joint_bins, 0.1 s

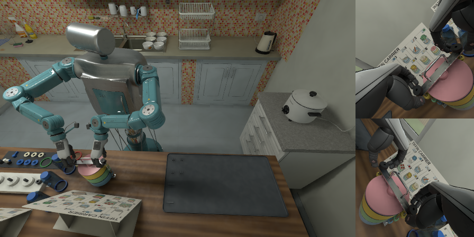R joints 84 38 -94 112 49 -60 56, 478 -82 211, -1 -1 -100, 88 48 -1, 30, tips 14 25 124, 21 70 126, 3 70 125. L joints 94 26 -107 118 45 -82 105, 449 71 211, 0 -1 -100, -100 -8 0, 33, tips 15 -24 124, 21 -72 125, 4 -71 125. Torso joints 391. Base. Camera 773 548 991, -66 -13 -74, -19 98 0

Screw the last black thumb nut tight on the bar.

132 130 124 119 161 145 75 83 128 128 128 128 128 128 128 128 128 127 118 131 117 140 111 151 87 128 128 128 128 128 128 128 128 128 128 128 128 128
